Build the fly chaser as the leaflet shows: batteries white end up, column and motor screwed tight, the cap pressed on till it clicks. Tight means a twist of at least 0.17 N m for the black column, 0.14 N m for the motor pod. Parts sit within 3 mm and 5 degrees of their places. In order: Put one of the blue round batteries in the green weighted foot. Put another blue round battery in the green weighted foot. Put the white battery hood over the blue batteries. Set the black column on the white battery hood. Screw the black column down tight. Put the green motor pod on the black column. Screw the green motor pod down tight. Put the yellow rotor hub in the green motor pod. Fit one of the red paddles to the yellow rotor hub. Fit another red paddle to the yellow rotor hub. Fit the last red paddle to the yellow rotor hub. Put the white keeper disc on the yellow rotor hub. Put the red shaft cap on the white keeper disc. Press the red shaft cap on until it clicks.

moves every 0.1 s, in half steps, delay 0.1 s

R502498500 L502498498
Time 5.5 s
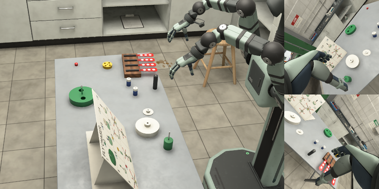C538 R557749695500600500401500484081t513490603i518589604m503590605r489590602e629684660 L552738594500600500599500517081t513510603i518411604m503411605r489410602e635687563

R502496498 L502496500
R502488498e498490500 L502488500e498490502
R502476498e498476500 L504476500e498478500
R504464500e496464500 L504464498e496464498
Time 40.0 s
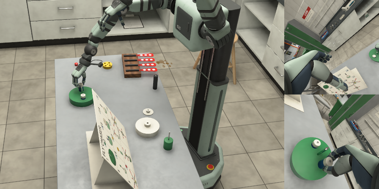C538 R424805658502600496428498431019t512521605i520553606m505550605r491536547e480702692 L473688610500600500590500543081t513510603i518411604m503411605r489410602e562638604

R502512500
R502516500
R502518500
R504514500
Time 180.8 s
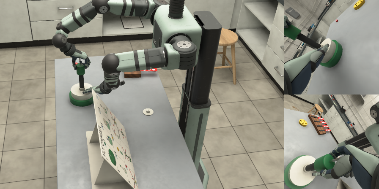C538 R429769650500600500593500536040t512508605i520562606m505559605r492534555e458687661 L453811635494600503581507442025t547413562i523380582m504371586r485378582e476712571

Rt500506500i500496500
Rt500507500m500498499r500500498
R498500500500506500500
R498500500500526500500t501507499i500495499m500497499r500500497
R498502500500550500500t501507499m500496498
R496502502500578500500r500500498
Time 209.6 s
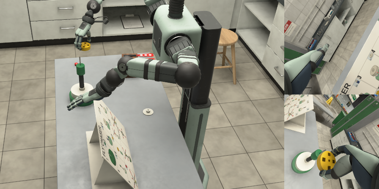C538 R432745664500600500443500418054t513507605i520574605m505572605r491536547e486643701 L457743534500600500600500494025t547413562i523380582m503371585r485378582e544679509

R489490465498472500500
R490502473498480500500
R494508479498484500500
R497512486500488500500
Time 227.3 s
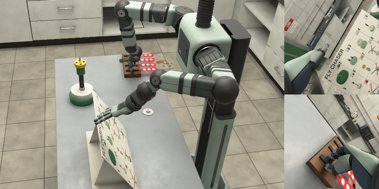C538 R492812713500600500483500598008t513527604i520548606m505547605r492534552e483700678 L486743514500600500600500494025t547413562i523380582m503371585r485378582e573679489

R502474500i499492497r500500498
R502466500500498500500
R498458498500494500500r500500498
R491452491500484500500
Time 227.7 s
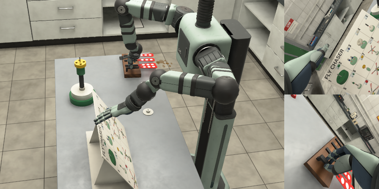C538 R492807713500600500482500598007t512527604i521547606m505547605r492534550e484695678 L486743514500600500600500494025t547413562i523380582m503371585r485378582e573679489

R483448484500472500500
R471444471500454500500i498494498r500501498
R461440462500440500500
R456438454498428500500
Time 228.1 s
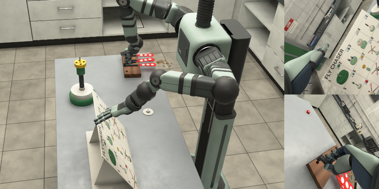C538 R487795708500600500458500591008t512527604i520547606m505547605r492535548e485684676 L486743514500600500600500494025t547413562i523380582m503371585r485378582e573679489

R452440451498422500500
R450442451498420502500r500501500e548422541
R450442453498420502500e557428553
R450440451500420502500e563436562
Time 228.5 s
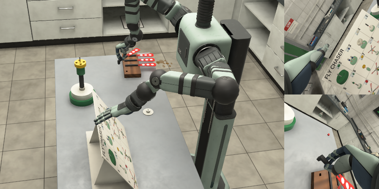C538 R477783698500600500417500555008t512527604i520547606m505547605r492535547e493668680 L486743514500600500600500494025t547413562i523380582m503371585r485378582e573679489

R445438445498414500500e565446558
R441436442498408500500
R437436440498404502500
R437438438498404502500
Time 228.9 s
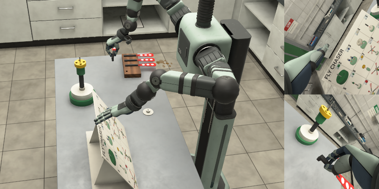C538 R466770686500600500400500496008t512527604i520547606m505547605r492536547e505656691 L486743514500600500600500494025t547413562i523380582m503371585r485378582e573679489

R436440436500404500500
R436442436500406500500
R436446434498406500500
R436448436498406500500
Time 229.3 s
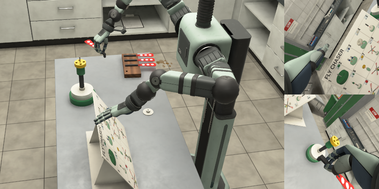C538 R452758673500600500425500434008t512527604i520547606m505547605r492536547e508653690 L486743514500600500600500494025t547413562i523380582m503371585r485378582e573679489

R434450436498406500500
R434452434498408500500
R436456434500410500500
R441458442500418502500e440598493
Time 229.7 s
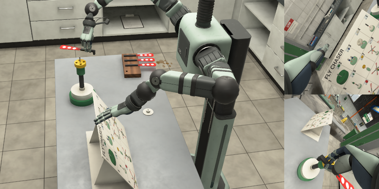C538 R438748658501600500482500402008t512527604i520547606m505547605r492536547e499661686 L486743514500600500600500494025t547413562i523380582m503371585r485378582e573679489

R450464453500430502500e449604491
R463470468500448502500
R480480480500466500500
R491486487500482500500
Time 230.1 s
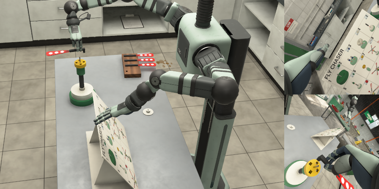C538 R427741649500600500528500404008t512527604i520547606m505547605r492536547e488681684 L486743514500600500600500494025t547413562i523380582m503371585r485378582e573679489

hold
hold
hold
hold
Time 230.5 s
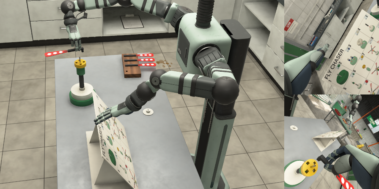C538 R427740648500600500533500406008t512527604i520547606m505547605r492536547e486685681 L486743514500600500600500494025t547413562i523380582m503371585r485378582e573679489

hold
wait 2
R506498501 B502500500
B511499500
B522499500
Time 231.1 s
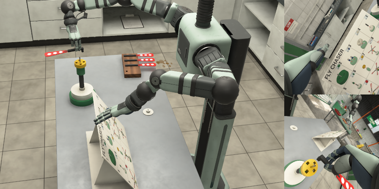C538 R427740648500600500533500406008t512527604i520547606m505547605r492536547e486685681 L486743514500600500600500494025t547413562i523380582m503371585r485378582e573679489

R496502502500498500500 B530498500
R490506499 B529498500
B520498500
R510496503
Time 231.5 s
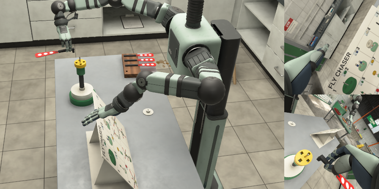C538 R413741646501600500534500406008t512527604i520547606m505547605r492536547e475686679 L472744512501600500600499494025t547413562i523380582m503371585r485378582e562679488

hold
hold
hold
hold
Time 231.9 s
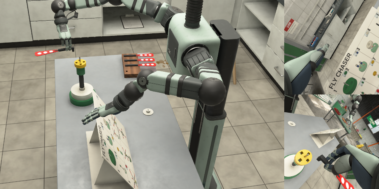C538 R416739646499600500534500406008t512527604i520547606m505547605r492536547e474684680 L475742513499600500600501494025t547413562i523380582m503371585r485378582e562680487

hold
hold
hold
Rt503511497i498492497m500494497
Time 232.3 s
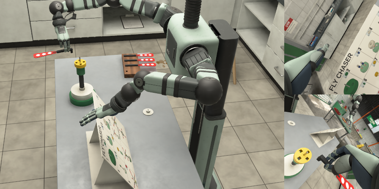C538 R413741646501600500534500406008t512527604i520547606m505547605r492536547e473686679 L472744512500600500600500494025t547413562i523380582m503371585r485378582e561679488

hold
R504500500
R502504500
R502506502
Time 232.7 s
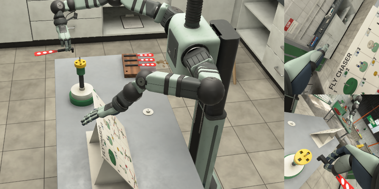C538 R415740646500600500534500406008t513527604i520547606m505547605r492536547e473685679 L473743513500600500600500494025t547413562i523380582m503371585r485378582e561679488

R506510505
R509514507500502500500
R511520509
R509522509
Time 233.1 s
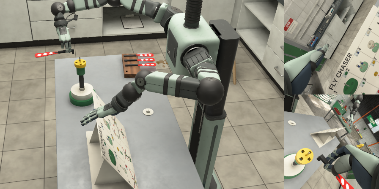C538 R415743647500600500533500406008t513527604i520547606m505547605r492536547e474685680 L473743513500600500600500494025t547413562i523380582m503371585r485378582e561679488

R507526507
R506526505498502500500
R506524505
R506522503
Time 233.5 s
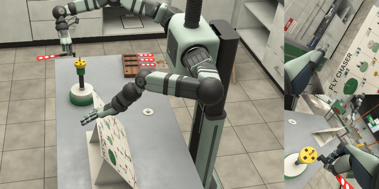C538 R416748648501600500532499405008t513527604i520547606m505547605r492536547e473687681 L473743513500600500600500494025t547413562i523380582m503371585r485378582e561679488

R506520501
R504516500t501512497i499493497
R504512500
R504506500
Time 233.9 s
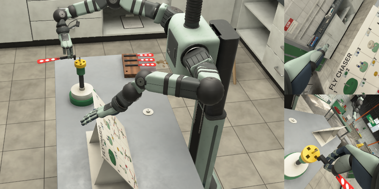C538 R416752648500600500532499405008t513526605i520546605m505547605r492536547e473689681 L473743513500600500600500494025t547413562i523380582m503371585r485378582e561679488

R504502500
hold
hold
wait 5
R506500501502502502500
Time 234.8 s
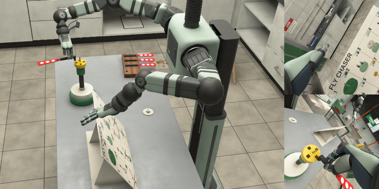C538 R416753648500600500532499405008t512526605i520546605m505547605r492536547e473689681 L473743513500600500600500494025t547413562i523380582m503371585r485378582e561679488

R508500501502504504500
R510500497500506504500
R512502495499508506500
R514506495501508506500
